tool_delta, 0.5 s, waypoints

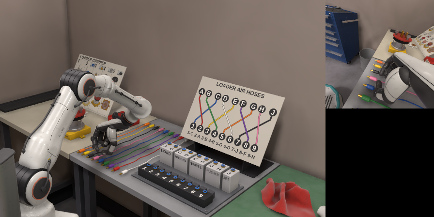R -262 869 1650, -26 93 -27, -72 0 70, 8, tips 24 46 155, 25 88 157, 9 62 105, -14 57 94, -30 55 85. Base. Camera 890, 1 36 93, 100 -2 0

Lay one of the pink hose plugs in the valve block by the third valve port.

R488498524500496499501t500500500i500500500m500500501r499500500l500500500 B500500500
